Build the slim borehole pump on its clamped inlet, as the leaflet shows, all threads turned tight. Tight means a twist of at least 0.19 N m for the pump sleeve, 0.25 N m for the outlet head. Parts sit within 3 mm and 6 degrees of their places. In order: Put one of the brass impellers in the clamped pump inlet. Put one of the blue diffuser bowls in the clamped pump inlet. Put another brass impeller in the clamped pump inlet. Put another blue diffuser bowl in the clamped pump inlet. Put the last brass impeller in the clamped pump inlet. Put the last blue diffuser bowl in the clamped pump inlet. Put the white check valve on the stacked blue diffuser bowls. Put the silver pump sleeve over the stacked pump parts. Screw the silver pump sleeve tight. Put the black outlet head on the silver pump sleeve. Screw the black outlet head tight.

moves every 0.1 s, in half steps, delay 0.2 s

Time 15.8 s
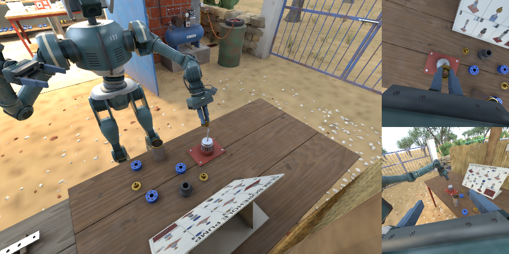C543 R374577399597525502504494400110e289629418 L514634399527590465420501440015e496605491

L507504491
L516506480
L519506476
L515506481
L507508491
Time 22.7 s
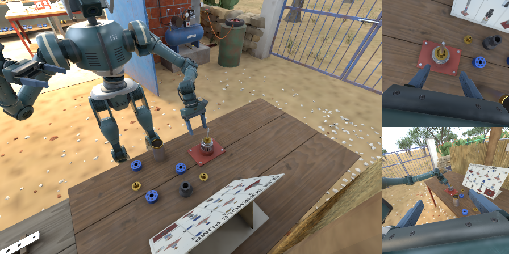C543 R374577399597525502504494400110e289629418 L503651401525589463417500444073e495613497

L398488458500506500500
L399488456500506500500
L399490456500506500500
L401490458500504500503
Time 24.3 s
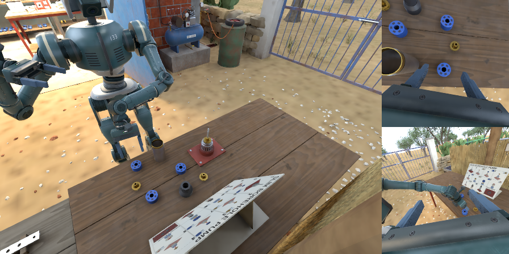C543 R374577399597525502504494400110e289629418 L431660372520588458409500459080e462615459

L500516500
L502506501
hold
hold
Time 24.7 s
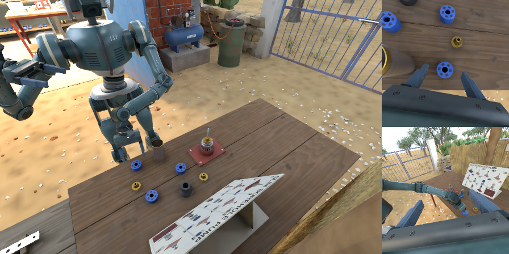C543 R374577399597525502504494400110e289629418 L430667372519588457408500460080e461618460

hold
L502516494500500500497
L503534490
L501548488500500500494e487502494
L501550493500500500492e489496494
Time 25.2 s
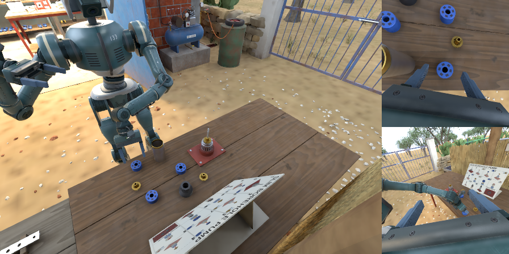C543 R374577399597525502504494400110e289629418 L431668372519588457408500460077e460618460

L501540496e491500495
L501528498
L500516500
hold
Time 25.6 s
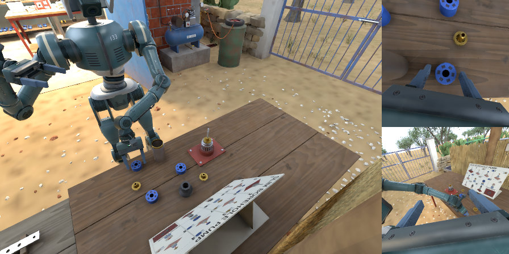C543 R374577399597525502504494400110e289629418 L431678370519588457408500460069e458618459

hold
L500500500500500500474
hold
hold
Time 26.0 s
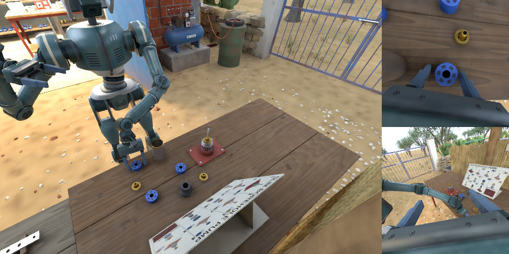C543 R374577399597525502504494400110e289629418 L431680370519588457408500460069e457619459

hold
hold
hold
hold
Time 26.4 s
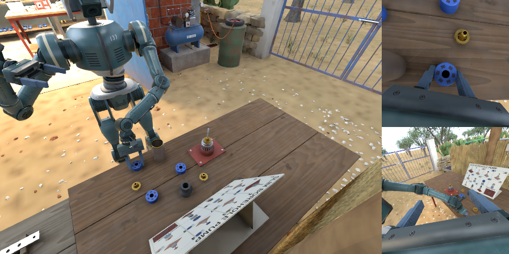C543 R374577399597525502504494400110e289629418 L431680370519588457408500460049e457619459

L500500500500500500490
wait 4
L500478500
L500452500500498500500
L500424500500496500500
L504408501500496500500
L518400506500496500500
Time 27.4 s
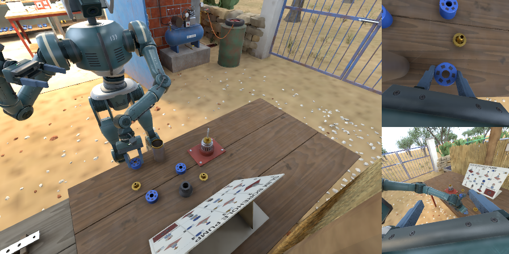C543 R374577399597525502504494400110e289629418 L431674370519588457409500459049e459618459

L533402513500494500500
L557414522500494500500
L576430529500494500500
L591450536500494500500
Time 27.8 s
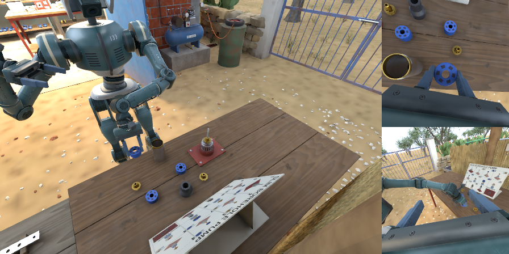C543 R374577399597525502504494400110e289629418 L436653372521588457410500456049e465610458

L597462538501494498500
L602468539
L602470539500496500500
L600470541500494500500
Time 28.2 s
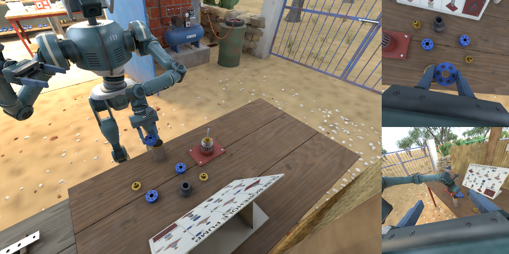C543 R374577399597525502504494400110e289629418 L455643380523588459412500452049e479606466

L600470541500494500500
L599468540500496500500
L602468539500496500500
L600468538498494499500
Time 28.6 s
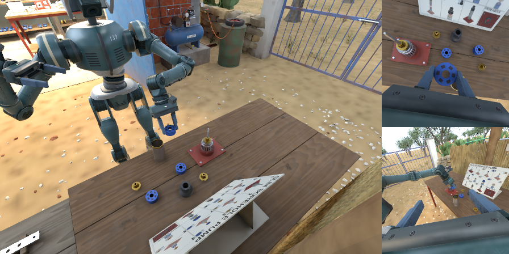C543 R374577399597525502504494400110e289629418 L477636388524588460414500449049e491602478

L600472538498494499500
L594478539501494498500
L587488535
L570508527500496500500
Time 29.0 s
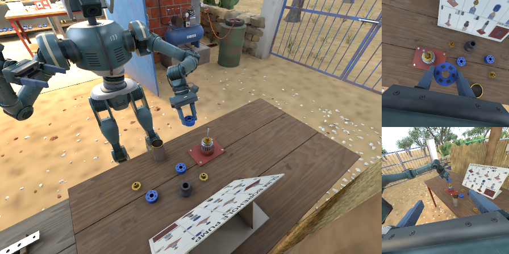C543 R374577399597525502504494400110e289629418 L498630396526588460416500446049e498598490

L551526520500494500500
L527532511
L508528503
L500518500
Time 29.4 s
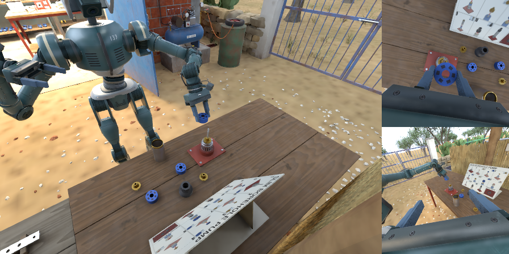C543 R374577399597525502504494400110e289629418 L512633401527588462418500443049e501598497

hold
hold
L500500500
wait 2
L509502489
L515502478
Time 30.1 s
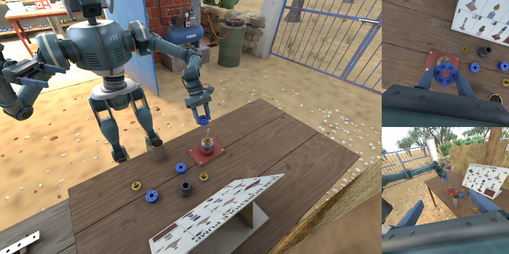C543 R374577399597525502504494400110e289629418 L512636402527588462418500443049e501599498

L518504471
L519504472
L519504476
L514504483
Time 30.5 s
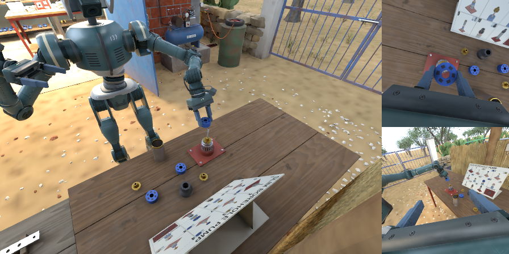C543 R374577399597525502504494400110e289629418 L515636398527588462418500443049e500599494

L506510489
L502518497
L500534500
L500544500
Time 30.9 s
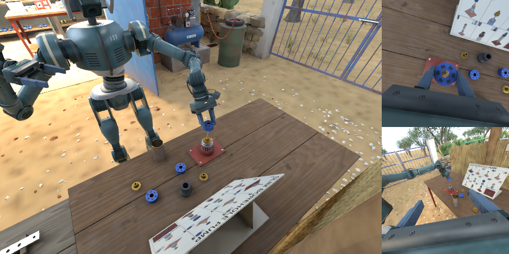C543 R374577399597525502504494400110e289629418 L517638394527588462418500443049e498599490

L500550500
L500550500
L500550500
L502546501
